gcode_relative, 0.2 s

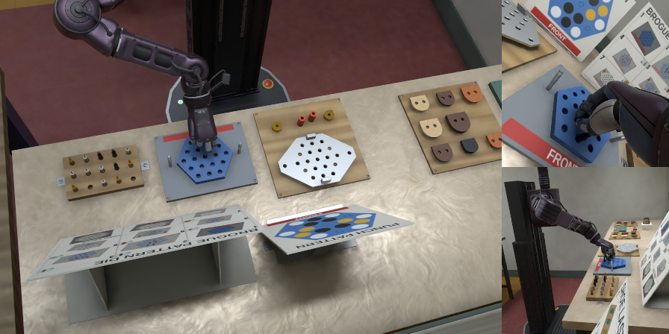R 433 -211 843, 9 0 -100, 100 -4 9, 1, tips 13 32 104, 20 44 105, 5 47 105, -8 36 47, -18 35 43. Base. Camera 964 -362 1908, -38 20 -90, 29 95 9

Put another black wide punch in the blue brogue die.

G91 G1 X0.0 Y0.0 Z0.0 A0.0 B0.0 C0.0 S0.0
M100 (thumb) -0.1 -10.8 3.1
M100 (index) 1.2 3.3 2.2
M100 (middle) 0.3 5.9 3.0
